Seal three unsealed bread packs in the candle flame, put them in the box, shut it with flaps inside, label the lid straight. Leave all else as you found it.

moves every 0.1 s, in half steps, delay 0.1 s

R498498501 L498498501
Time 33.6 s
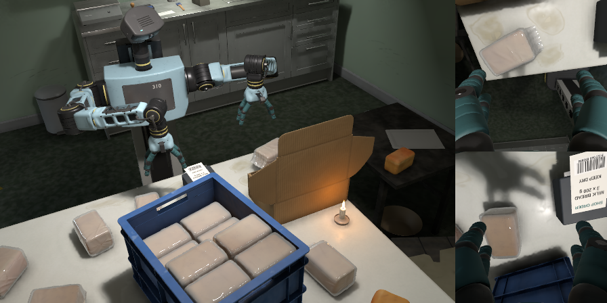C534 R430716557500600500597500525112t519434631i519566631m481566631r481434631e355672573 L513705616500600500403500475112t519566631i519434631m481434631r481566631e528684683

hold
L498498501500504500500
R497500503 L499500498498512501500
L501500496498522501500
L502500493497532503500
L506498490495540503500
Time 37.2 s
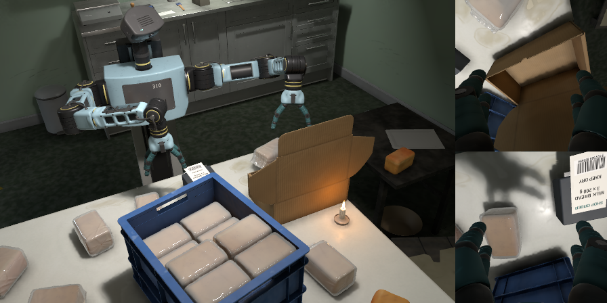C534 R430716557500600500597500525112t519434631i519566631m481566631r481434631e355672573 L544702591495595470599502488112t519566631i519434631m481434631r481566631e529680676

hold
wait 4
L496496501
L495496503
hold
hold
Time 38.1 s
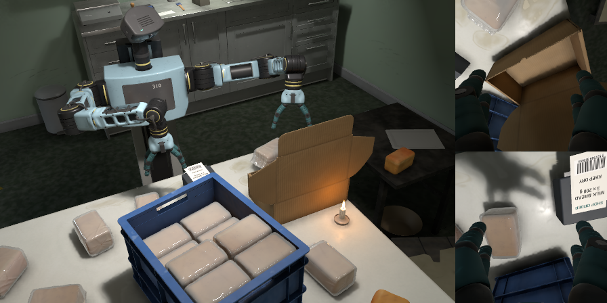C534 R429716557500600500597500525112t519434631i519566631m481566631r481434631e355673573 L545702592496595470599500485112t519566631i519434631m481434631r481566631e529680676

L496498501
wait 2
B500501500
B499505499
B498511497
B497518496
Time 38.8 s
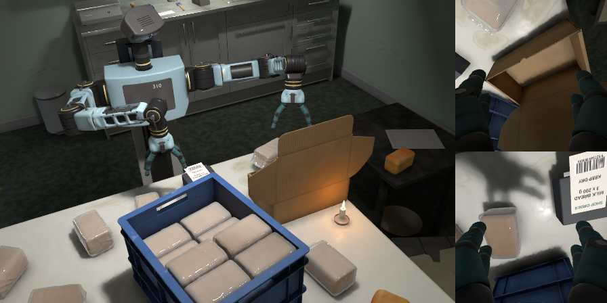C534 R430716557500600500597500525112t519434631i519566631m481566631r481434631e356673573 L545701592496595470599500485112t519566631i519434631m481434631r481566631e530680676

B496525495
B494532493
B493538491
B492544490
B492549490
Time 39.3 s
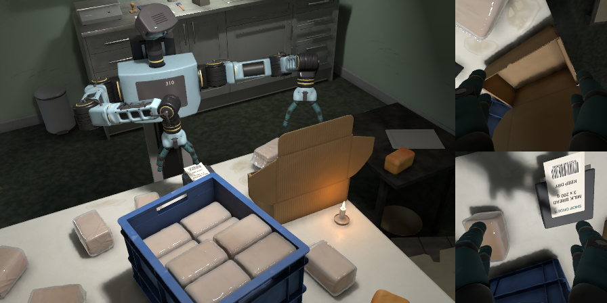C534 R442716563500600500597500522112t519434631i519566631m481566631r481434631e367673580 L558701595495595470598500483112t519566631i519434631m481434631r481566631e543680679

B491553489
B490557488
B490561486
B490563486
B489565486
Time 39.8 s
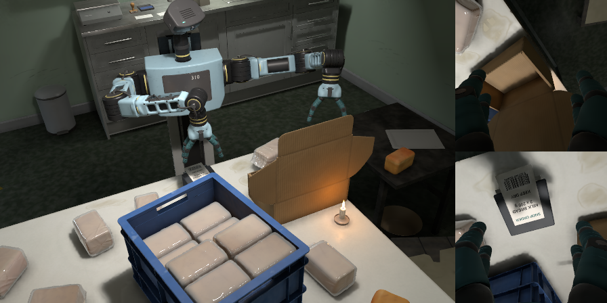C534 R464716573500600500598500518112t519434631i519566631m481566631r481434631e389673593 L581701600494595470598500478112t519566631i519434631m481434631r481566631e569680684

B489567486
B489568485
L499498502 B489567485
B488566485
B489564486
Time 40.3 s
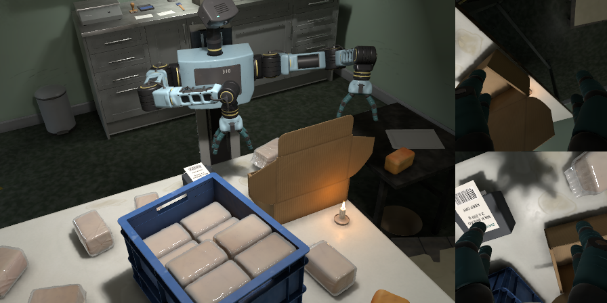C534 R492716584500600500599500513112t519434631i519566631m481566631r481434631e417673607 L610702604492595470596500473112t519566631i519434631m481434631r481566631e602680689

B489562487
B490558487
B491555488
B492551489
B492546490
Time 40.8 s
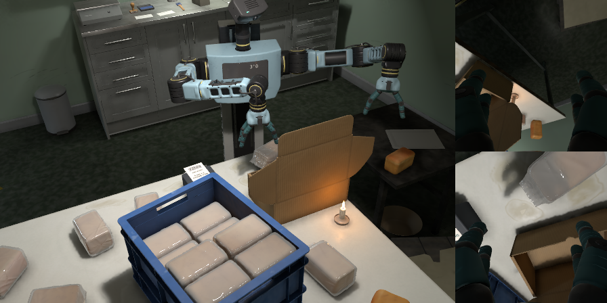C534 R516716592500600500600500508112t519434631i519566631m481566631r481434631e443673619 L635701607490595471595500469112t519566631i519434631m481434631r481566631e631680692

B493540491
B494534492
B495528494
B496521495
B498514497
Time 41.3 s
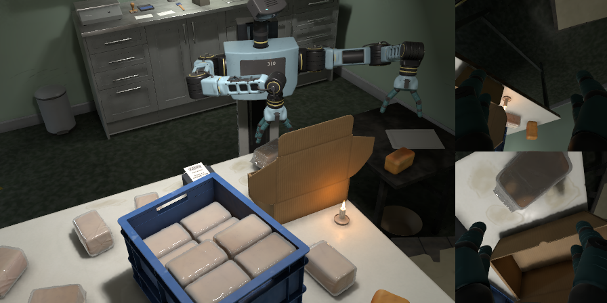C534 R531716596500600500600500505112t519434631i519566631m481566631r481434631e460673626 L650702607490595471594500466112t519566631i519434631m481434631r481566631e651680693

B499508498
B500506495
B500511483
B502522467
B503534451
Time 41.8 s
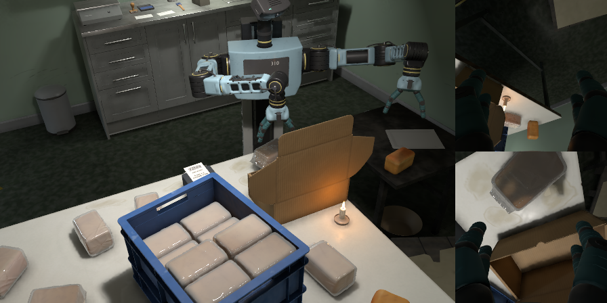C534 R531716597500600500600500502112t519434631i519566631m481566631r481434631e463673628 L651701604489595471593500463112t519566631i519434631m481434631r481566631e656680691

B504543439
B505548431
B506549428
B505548430
B504543436
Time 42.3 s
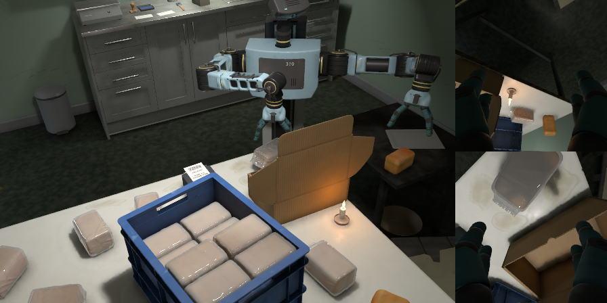C534 R529716596500600500598500481112t519434631i519566631m481566631r481434631e468673642 L647702578483595474583500445112t519566631i519434631m481434631r481566631e669680661

B504536447
B503526461
B501515478
hold
hold
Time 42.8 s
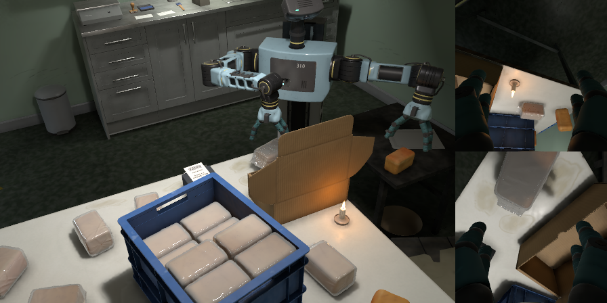C534 R525716596500600500594500465112t519434631i519566631m481566631r481434631e472673652 L639702558479595478572500431112t519566631i519434631m481434631r481566631e674680636

hold
hold
hold
hold
hold
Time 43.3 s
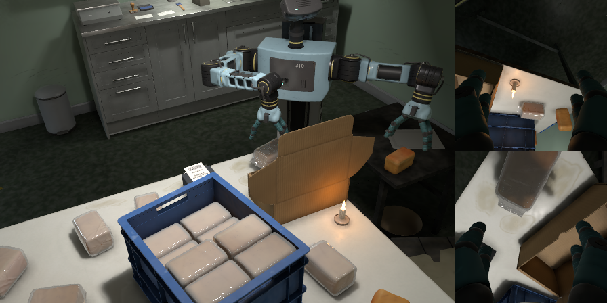C534 R524716596500600500594500465112t519434631i519566631m481566631r481434631e473673651 L638702558479595478573500431112t519566631i519434631m481434631r481566631e674680637

hold
hold
hold
hold
R466494503496504501500 L493514488495506505500t500488500i500512500m500512500r500488500
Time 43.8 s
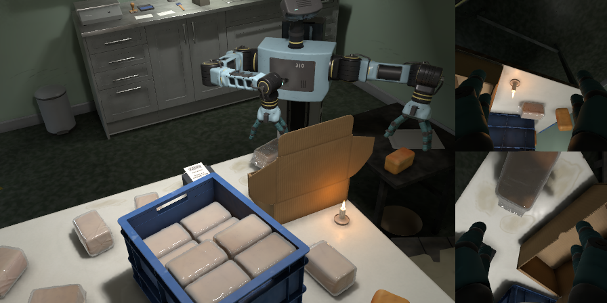C534 R524716596500600500594500465112t519434631i519566631m481566631r481434631e473673651 L638701558479595478573500431112t519566631i519434631m481434631r481566631e674680637

R430490502493508504500 L486530471490514511500
R399484502489510505500 L480544458488520516500t500489500i500511500m500511500r500489500
R389484503489510505500 L478550450486522518500t500489499i500510499m500510499r500490499
R387484501489512505500 L478552448484522519500t500489500i500511500m500511500r500489500
R387484503489512505500e446494546 L480552449484522519500t500489500i500511500m500511500r500489500
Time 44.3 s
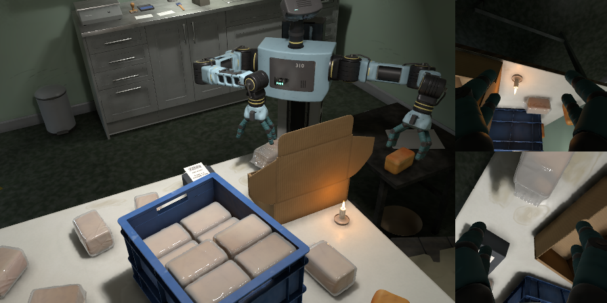C534 R512714596498600495592500461112t519434631i519566631m481566631r481434631e465672656 L636707553471592476566501425088t519551631i519448631m481448631r481552631e674681636

R387484501489512507500e449492549 L480554449484522519500t500488500i500512500m500512500r500488500
R387482503489512507500 L478552450484522519500t500488500i500511500m500511500r500489500
R387482503489512507500 L475552453484522519500t500490500i500511500m500511500r500489500
R387484503489512507500 L468552459484522519500t500495500i500505500m500505500r500495500
R387484501488512507500 L462550465486518516500t500497500i500505500m500505500r500495500
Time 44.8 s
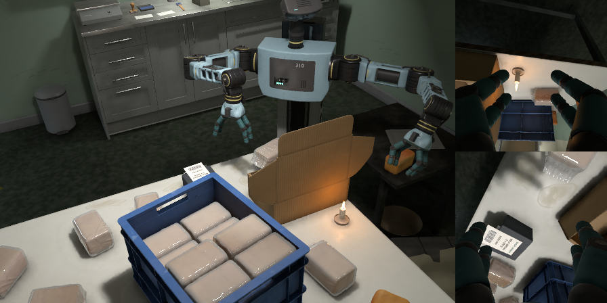C534 R488711595493599488588500453112t519434631i519566631m481566631r481434631e454672666 L631719541454584473552501415050t519532631i519465631m481465631r481535631e671682631

R393484502489512507500 L455550471490514515500t500497499i500504499m500504499r500496499
R420488503491508505500 L449548479491510513500t500492498i500512498m500512498r500488498
L444548484493508512500t500498499i500504499m500504499r500496499
L439548487495508512500t500502501i500499501m500499501r500501501
L437548490495510512500i500496501m500496501r500504501
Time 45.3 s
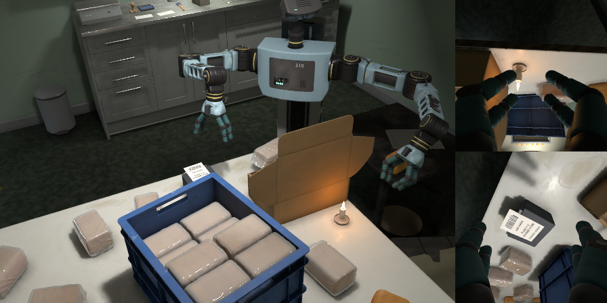C534 R471709595490598482585500448112t519434631i519566631m481566631r481434631e448672673 L621729535443578473544500410037t519526630i519473630m481473630r481527630e667685627

L436548492494510510500
L436546492494508510500t500501500i500499500m500499500
L436546492494508510500
L436546492495508512500
L436548492495510512500e465522470
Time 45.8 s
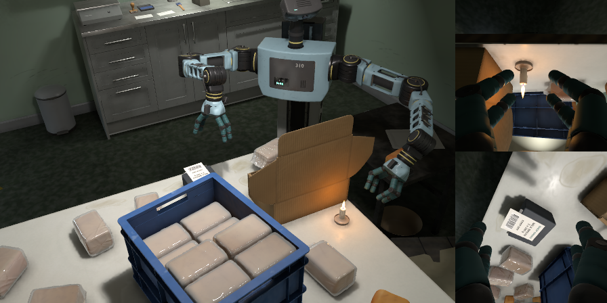C534 R471708595489598482585500448112t519434631i519566631m481566631r481434631e448672674 L610737533437573474538500408044t519530631i519470631m481470631r481530631e663689622

R499500502 L438544492494508510500e466520472
L455532493496506507500
hold
hold
hold
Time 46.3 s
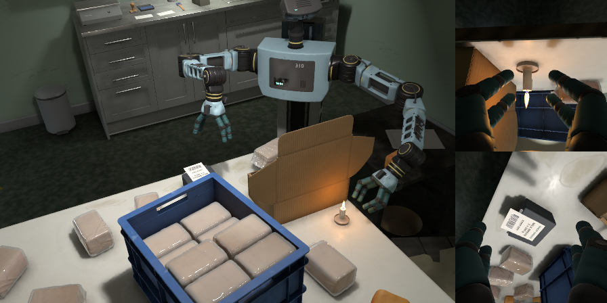C534 R471709595489598482585500448112t519434631i519566631m481566631r481434631e448672674 L599745531431568476533500406044t519530631i519470631m481470631r481530631e658692618

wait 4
R499498504
hold
hold
hold
L482508501
L464520497
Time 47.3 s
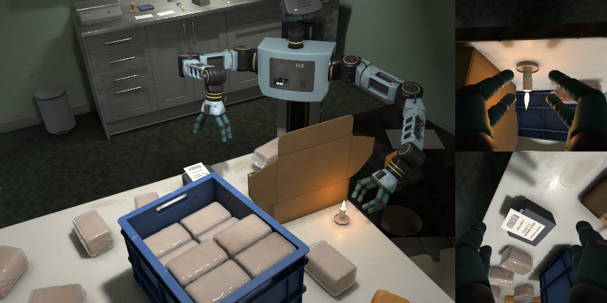C534 R471708595489598482585500448112t519434631i519566631m481566631r481434631e448672674 L599745531431568476533500406044t519530631i519470631m481470631r481530631e658693617

L449530495
L445532494
L447528496
L453524494
L459518492
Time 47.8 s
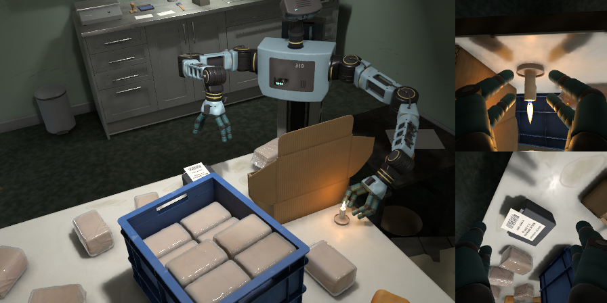C534 R471708595489598482585500448112t519434631i519566631m481566631r481434631e448672674 L590751530431568476533500406044t519530631i519470631m481470631r481530631e653695614

L463514491
L474508495
hold
hold
L499498502t500494500i500506500m500506500r500494500
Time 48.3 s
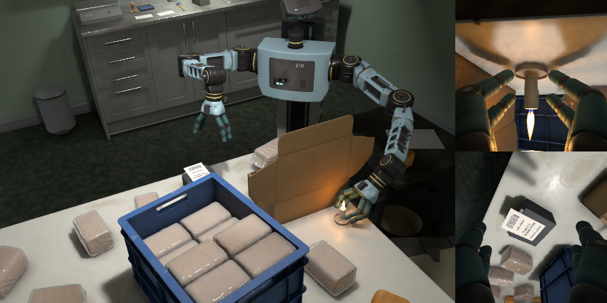C534 R471708595489598482585500448112t519434631i519566631m481566631r481434631e448672674 L584754528431568476533500406044t519530631i519470631m481470631r481530631e648697612

Lt500488500i500512500m500512500r500488500
Lt500488500i500512500m500512500r500488500
Lt500488500i500512500m500512500r500488500
Lt500498499i500504499m500504499r500496499
Lt500494498i500509497m500509497r500491497
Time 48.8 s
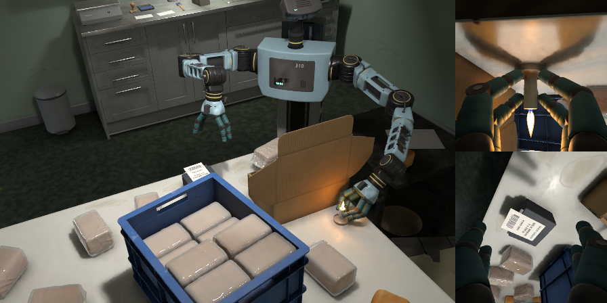C534 R471708595489598482585500448112t519434631i519566631m481566631r481434631e448672674 L584754528431568476533500406016t519516631i519483631m481483631r481517631e648697612

Lt500495498i500508497m500509497r500491497
Lt500494498i500508497m500510497r500491497
Lt500496499i500507498m500510497r500490497
Lt500497499i500505498m500511496r500489496
Lt500498499i500504498m500512495r500488495
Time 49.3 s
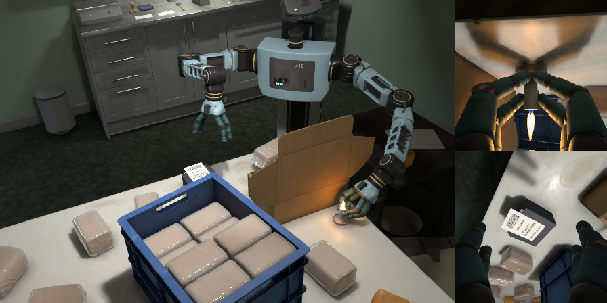C534 R471708595489598482585500448112t519434631i519566631m481566631r481434631e448672674 L584753528431568476533500406000t519509629i519493628m481485631r481515631e648697612

Lt500501500i500499500m500508497r500492497
Lt500504501i500495502m500504498r500496498
Lm500504499r500496499
Lt500502501m500505498r500495498
Lt500500501i500500501m500507498r500493498
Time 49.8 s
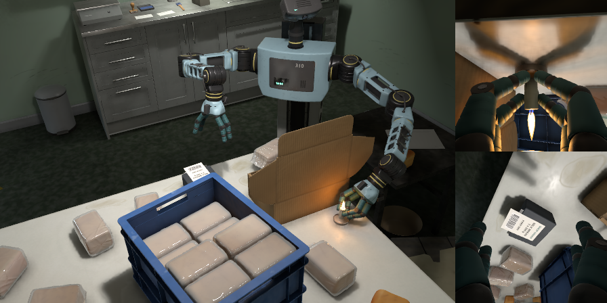C534 R471708595489598482585500448112t519434631i519566631m481566631r481434631e448672674 L584753528431568476533500406005t519511629i519490629m481485631r481516631e648697612

L501498502t500499500i500502499m500508497r500492497
hold
hold
R499496504e502492499 L501496502t500499500e496492499
R499484504e502480499 L501484502e495482497
R499466504e501464498 L501466502e495466497
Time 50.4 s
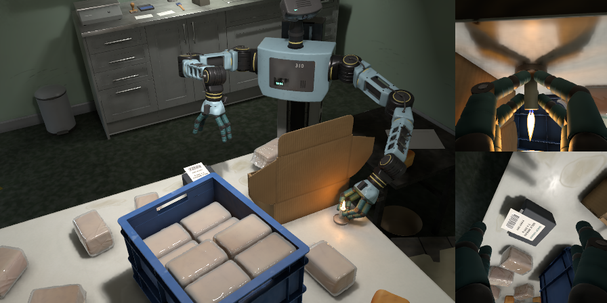C534 R471708595489598482585500448112t519434631i519566631m481566631r481434631e448672674 L584753528431568476533500406003t518511629i519492628m481485630r481515630e648697612

R501448502e503450497 L499446502t500502501i500497502m500504499r500496499e495452497
R501432502e505442495 L499432504e498442499
R501430502e505440495 L499430504e498440499
R499436502e503440495 L501434502i500499500e498440499
R499444502e501444498 L501442502e495444497
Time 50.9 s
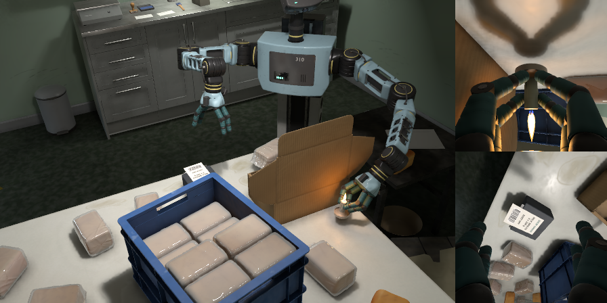C534 R471700595489598482585500448112t519434631i519566631m481566631r481434631e448663674 L584745528431568476534500406006t518512630i519490629m481485631r481516631e648688612

R499446502e501446498 L499444502e495446497
R499446502e501448498 L499446502e495448497
R499448504e501450498 L499446502e495452497
R499452504e501452498 L499450504e495454497
R499462504e499456498 L499460504e493458498
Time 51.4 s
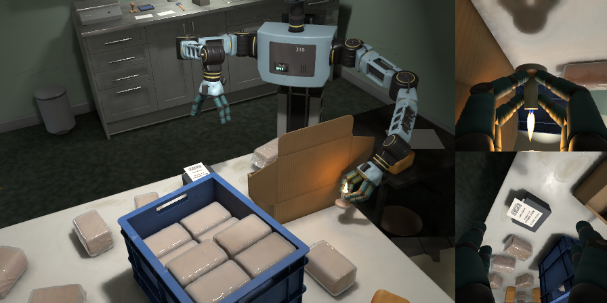C534 R471689595489598482585500448112t519434631i519566631m481566631r481434631e448652674 L584734528431568476533500406007t518512630i519489629m481485631r481516631e648677612

hold
hold
R501498502 L501496502
hold
hold
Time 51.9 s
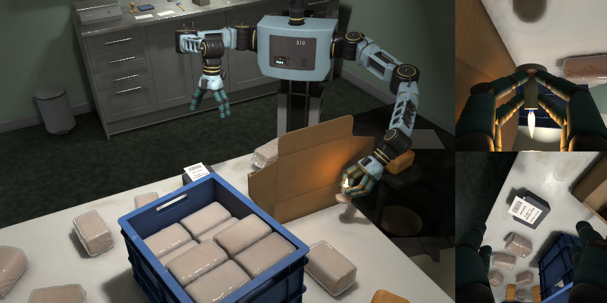C534 R471683595489598482585500448112t519434631i519566631m481566631r481434631e448647674 L584729528431568476533500406007t518512630i519489629m481485631r481516631e648672612

hold
R536518517507506494500t500502500i500498500m500498500r500502500 L527482516498498501500
R572538530512512491500t500505500i500495500m500495500r500505500 L555470527498496499500
R603556543517516485500 L580458537499494498500
R616562548519518485500t500503501i500496501m500496501r500504501 L593452539500494500500m500505498r500494498
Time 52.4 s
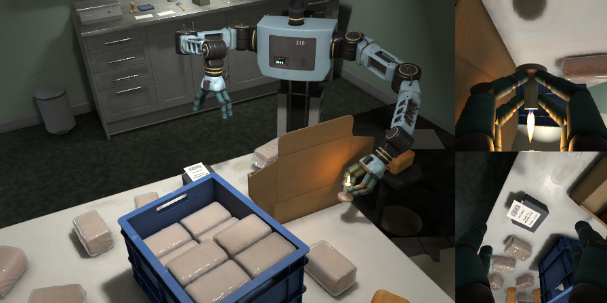C534 R473685596490598484585499447112t519435631i519565631m481565631r481435631e448647673 L586728529431568475534500406007t518512630i519489629m481485631r481516631e652670613

R619566549520518482500t500511502i500483503m500483503r500517503 L600452542500494500500t500499499i500502499m500507497r500493497
R619568549522518482500t500504501i500494502m500494502r500506502e524524465 L604452541500494500500t500498499i500503499m500508497r500492497
R616568548522518480500t500509501i500486502m500486502r500514502 L606452542500494500500t500497499i500504499m500509497r500491497
R617568550522518480500t500495498i500508497m500508497r500492497 L608452541500494500500t500497499i500504498m500510496r500489496
R619566549522520480500t500494498 L611452543501494502500t500497499i500504498m500512496r500488496
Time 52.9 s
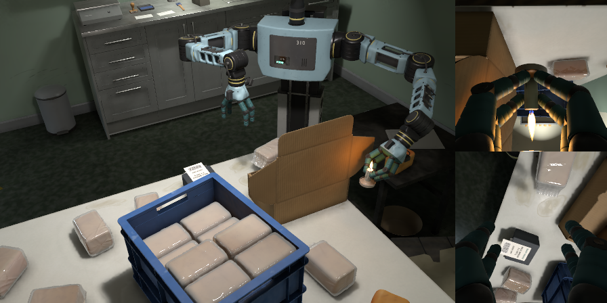C534 R498699606500600499577499436090t519446633i519551634m481551634r481449634e452652667 L607718537433568471539499408003t518510629i519492628m481485630r481515630e666665625

R619568549522520480500 L606454540501494502500
R619568549522520480500 L577466531
R612564547520518482500i500502500m500502500r500498500 Lm500511496
R582546536513512486500
L503496505
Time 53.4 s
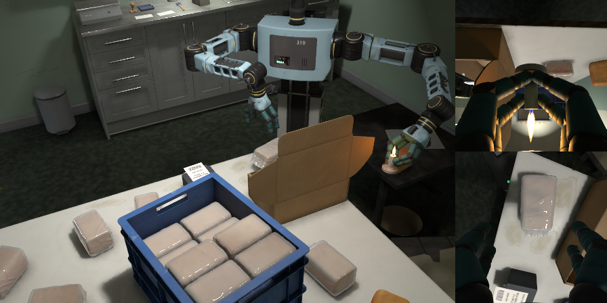C534 R519711614512599511568500427104t519440631i519560631m481560631r481440631e458660661 L624711543434568468542499409000t518508629i519494627m481485630r481515631e674662636

R517510510503502495500
hold
hold
L499498502
L498498501499498498500
